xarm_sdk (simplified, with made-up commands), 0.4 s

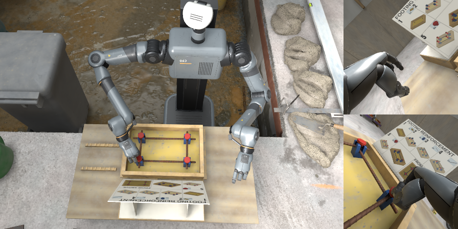R 545 -297 276, 23 13 -96, 82 50 27, 0, tips 36 44 85, 22 31 116, 6 44 75, -13 40 67. L 634 214 337, 40 0 -92, -89 26 -38, 33, tips 16 -12 123, 27 -80 125, 6 -44 75, -13 -40 67. Base. Camera 948 -73 1609, -45 -3 -89, -4 100 -1
right.set_servo_cartesian([545.1, -297.3, 276.1, 164.5, 0.4, 121.3])
right.set_gripper_position(0)
right.move_thumb(36.0, 43.8, 84.7)
right.move_index(22.2, 31.4, 116.2)
right.move_middle(5.6, 43.9, 75.1)
right.move_ring(-13.1, 40.1, 66.8)
left.set_servo_cartesian([634.4, 214.1, 336.9, -157.4, 5.8, -104.2])
left.set_gripper_position(294)
left.move_thumb(16.4, -12.3, 123.1)
left.move_index(26.6, -80.0, 124.7)
left.move_middle(5.6, -44.0, 74.9)
left.move_ring(-13.1, -40.4, 66.6)
base.move(0.0, 0.0, 0.0)

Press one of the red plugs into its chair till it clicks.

right.set_servo_cartesian([543.0, -300.4, 279.6, 165.3, 0.0, 121.0])
right.move_thumb(29.4, 37.8, 78.9)
right.move_index(25.5, 68.4, 128.0)
right.move_middle(5.6, 43.2, 75.3)
right.move_ring(-13.0, 40.2, 67.1)
left.set_servo_cartesian([636.8, 212.4, 336.0, -157.6, 5.8, -104.2])
left.set_gripper_position(295)
left.move_thumb(16.5, -12.0, 123.2)
left.move_index(26.7, -80.2, 124.7)
left.move_middle(5.6, -43.7, 74.9)
left.move_ring(-13.3, -40.4, 66.7)
base.move(-0.1, 0.0, -0.1)
